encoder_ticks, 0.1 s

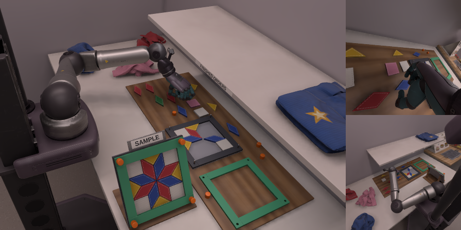R joints -73 101 -100 101 86 67 23, 556 111 51, 0 0 -100, 68 -73 0, 24, tips 16 20 106, 17 73 107, 6 44 74, -10 40 66, -21 39 59. Torso joints 644. Base. Camera -6 -810 851, 38 67 -64, 89 -45 7
1212,3201,914,3194,3021,2812,2313,24,16,20,106,17,73,107,6,44,74,-10,40,66,-21,39,59,644,0,0,2048

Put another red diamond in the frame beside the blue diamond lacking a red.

1169,3192,929,3219,3090,2778,2186,24,16,20,106,16,73,107,6,44,74,-10,40,66,-21,39,59,644,0,0,2048
